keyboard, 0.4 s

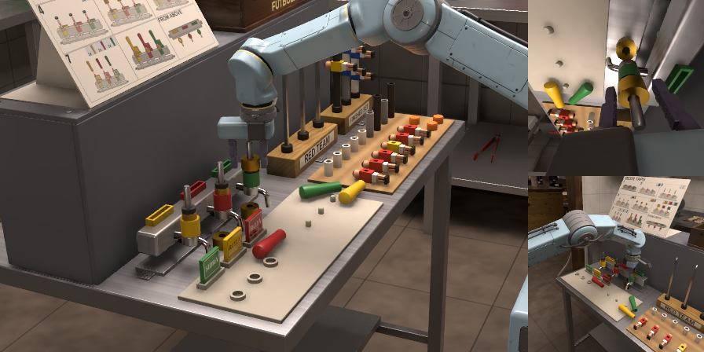R -32 634 1564, 1 100 0, -99 1 11, 46. Base. Camera 741, -2 39 92, 100 4 0

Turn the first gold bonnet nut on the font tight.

> w5 q12
